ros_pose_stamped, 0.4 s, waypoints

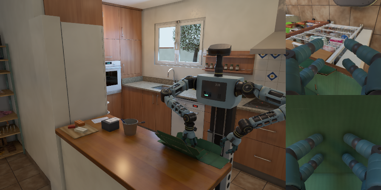R 416 -2 958, 0 0 -100, -1 100 0, 30, tips 19 -23 131, 19 23 131, -19 23 131, -19 -24 131. L 278 198 974, 0 -47 -88, 0 88 -47, 30, tips 19 23 131, 19 -23 131, -19 -23 131, -19 23 131. Base. Camera 1491 662 1627, -67 -70 -23, -72 69 -1
right_pose: {position: {x: 0.4157, y: -0.0022, z: 0.9579}, orientation: {x: 0.003, y: -1.000, z: 0.001, w: 0.000}}
right_gripper: {position: 0.0301}
right_thumb: {thumb_x: 0.0186, thumb_y: -0.0233, thumb_z: 0.1315}
right_index: {index_x: 0.0186, index_y: 0.0230, index_z: 0.1313}
right_middle: {middle_x: -0.0186, middle_y: 0.0227, middle_z: 0.1312}
right_ring: {ring_x: -0.0186, ring_y: -0.0241, ring_z: 0.1313}
left_pose: {position: {x: 0.2778, y: 0.1982, z: 0.9735}, orientation: {x: -0.002, y: 0.970, z: -0.243, w: 0.002}}
left_gripper: {position: 0.0298}
left_thumb: {thumb_x: 0.0185, thumb_y: 0.0234, thumb_z: 0.1313}
left_index: {index_x: 0.0186, index_y: -0.0226, index_z: 0.1313}
left_middle: {middle_x: -0.0186, middle_y: -0.0225, middle_z: 0.1308}
left_ring: {ring_x: -0.0186, ring_y: 0.0231, ring_z: 0.1312}
base: {forward: 0.0000, left: 0.0000, turn_left: 0.000}

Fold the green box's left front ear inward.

right_pose: {position: {x: 0.4148, y: -0.0032, z: 0.9499}, orientation: {x: 0.001, y: -1.000, z: 0.000, w: 0.000}}
right_gripper: {position: 0.0307}
right_thumb: {thumb_x: 0.0196, thumb_y: -0.0233, thumb_z: 0.1315}
right_index: {index_x: 0.0186, index_y: 0.0242, index_z: 0.1321}
right_middle: {middle_x: -0.0186, middle_y: 0.0247, middle_z: 0.1312}
right_ring: {ring_x: -0.0186, ring_y: -0.0270, ring_z: 0.1320}
left_pose: {position: {x: 0.3638, y: 0.1887, z: 0.9770}, orientation: {x: -0.002, y: 0.970, z: -0.243, w: 0.001}}
left_gripper: {position: 0.0306}
left_thumb: {thumb_x: 0.0183, thumb_y: 0.0239, thumb_z: 0.1313}
left_index: {index_x: 0.0186, index_y: -0.0231, index_z: 0.1313}
left_middle: {middle_x: -0.0186, middle_y: -0.0232, middle_z: 0.1313}
left_ring: {ring_x: -0.0186, ring_y: 0.0228, ring_z: 0.1315}
base: {forward: -0.0001, left: 0.0001, turn_left: 0.000}
